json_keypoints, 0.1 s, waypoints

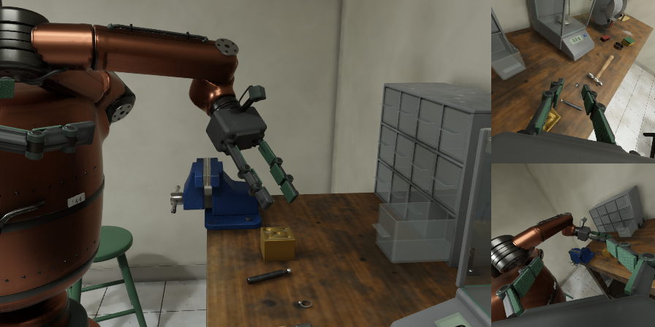R 534 -124 336, -18 98 -7, 95 15 -27, 138. L 629 212 155, 77 -18 -61, -23 -97 1, 44. Camera 1058 -374 426, -62 73 -29, 76 65 0
{"right": {"points": [555.2, -242.1, 344.0, 459.0, -136.2, 357.3, 609.0, -112.3, 314.0]}, "left": {"points": [537.0, 233.9, 228.3, 621.9, 180.4, 155.1, 636.7, 243.1, 154.7]}}

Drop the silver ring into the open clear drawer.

{"right": {"points": [555.3, -241.7, 344.1, 459.0, -135.9, 357.4, 609.1, -111.9, 314.2]}, "left": {"points": [587.3, 200.1, 164.2, 672.5, 146.6, 91.3, 687.1, 209.3, 90.8]}}
